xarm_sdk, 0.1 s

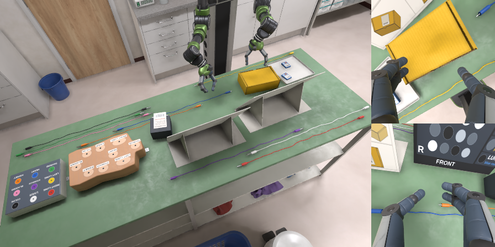R 549 -395 133, 72 -12 -68, 8 -96 26, 33, tips 0 -25 145, 12 25 146, -12 25 146. L 465 -21 132, 37 -6 -93, -67 -71 -22, 100, tips 0 59 146, 12 -58 147, -12 -58 147. Base. Camera 1401 -784 1078, -57 14 -81, 36 93 -9
right.set_servo_cartesian([548.7, -395.5, 132.5, 159.4, -43.4, 19.5])
right.set_gripper_position(223)
right.move_thumb(0.0, -24.9, 145.0)
right.move_index(11.5, 25.3, 146.2)
right.move_middle(-11.5, 25.2, 146.2)
left.set_servo_cartesian([465.2, -21.4, 131.9, -166.7, -17.9, -47.4])
left.set_gripper_position(672)
left.move_thumb(0.0, 58.9, 145.6)
left.move_index(11.5, -58.1, 146.9)
left.move_middle(-11.5, -57.7, 146.9)
base.move(0.0, 0.0, 0.0)

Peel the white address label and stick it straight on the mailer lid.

right.set_servo_cartesian([559.8, -472.2, 134.5, 140.7, -38.8, 36.9])
right.set_gripper_position(85)
right.move_thumb(0.0, -16.0, 142.4)
right.move_index(11.5, 17.8, 144.2)
right.move_middle(-11.5, 17.7, 144.2)
left.set_servo_cartesian([465.4, -21.3, 131.9, -166.7, -17.9, -47.4])
left.set_gripper_position(676)
left.move_thumb(0.0, 58.4, 145.5)
left.move_index(11.5, -57.5, 146.7)
left.move_middle(-11.5, -58.1, 146.9)
base.move(0.0, 0.1, 0.0)
